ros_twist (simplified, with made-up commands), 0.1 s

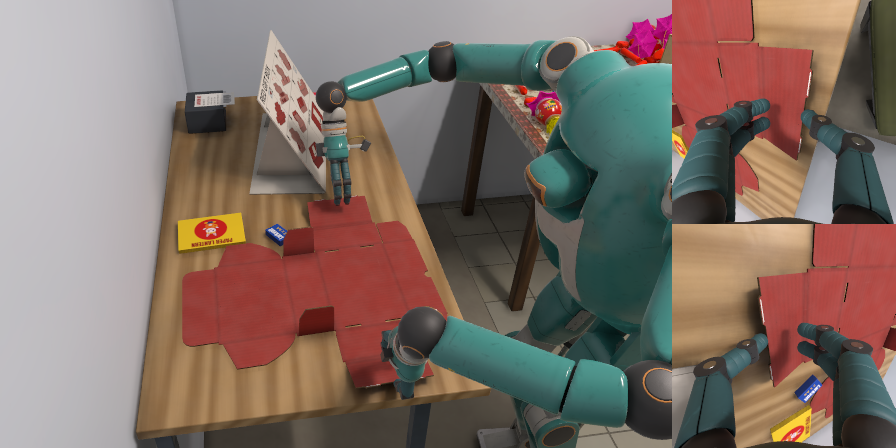R 511 -301 44, -3 45 -89, -5 89 45, 32, tips 0 -27 146, 12 23 146, -12 23 146. L 482 213 42, 2 -45 -89, -5 89 -45, 34, tips 0 28 146, 12 -23 147, -12 -23 147. Base. Camera 674 889 915, -10 -78 -62, -99 13 0

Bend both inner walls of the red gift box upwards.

right_twist: {linear: {x: 0.000, y: 0.000, z: 0.000}, angular: {x: 0.00, y: 0.00, z: 0.00}}
right_gripper: {position: 0.030}
right_thumb: {thumb_x: 0.000, thumb_y: 0.000, thumb_z: 0.000}
right_index: {index_x: 0.000, index_y: 0.000, index_z: 0.000}
right_middle: {middle_x: 0.000, middle_y: 0.000, middle_z: 0.000}
left_twist: {linear: {x: 0.002, y: -0.007, z: 0.004}, angular: {x: 0.00, y: 0.00, z: 0.00}}
left_gripper: {position: 0.029}
left_thumb: {thumb_x: 0.000, thumb_y: -0.009, thumb_z: -0.006}
left_index: {index_x: 0.000, index_y: 0.000, index_z: 0.000}
left_middle: {middle_x: 0.000, middle_y: 0.000, middle_z: 0.000}
cmd_vel: {linear: {x: 0.000, y: 0.000}, angular: {z: 0.00}}
